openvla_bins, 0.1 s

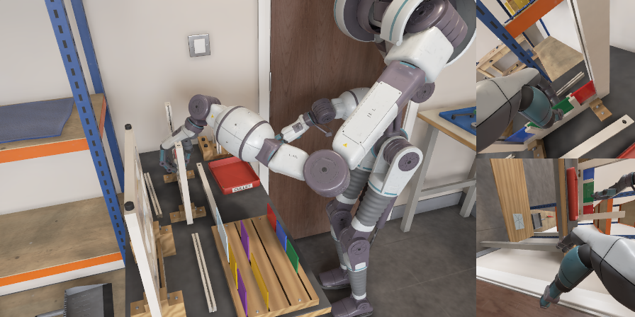R 189 -75 1615, -42 29 86, -78 37 -51, 119, tips 21 -14 152, 30 130 154, 6 130 154. L -211 24 1258, 6 83 56, 98 -14 11, 13, tips 26 -43 151, 29 -77 150, 5 -76 152. Base. Camera 774, -4 -85 -53

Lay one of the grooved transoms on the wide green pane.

128 128 128 128 128 128 255 128 128 128 128 128 128 128 128 128 128 128 128 128 128 128 70 127 128 128 128 127 129 128 127 129 128 128 128
